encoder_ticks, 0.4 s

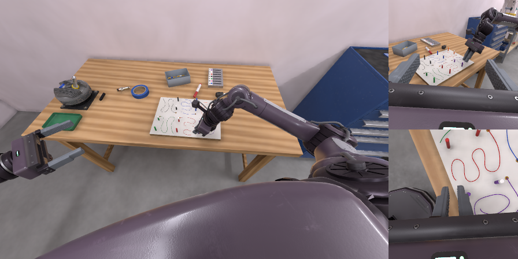R joints 34 50 -44 110 -68 -26 -108, 478 -137 91, 29 37 -88, 78 -63 0, 13. L joints -27 55 34 114 -56 46 -138, 421 259 305, 37 -93 -7, -93 -37 0, 110. Torso joints 761. Camera 121 -20 660, 53 -16 -83, -29 -96 0
2431,2614,1553,3294,1270,1755,816,13,1739,2671,2432,3345,1407,2577,480,110,761

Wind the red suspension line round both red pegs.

2624,2458,1378,3111,1128,1710,924,13,1736,2669,2435,3347,1406,2577,479,110,762
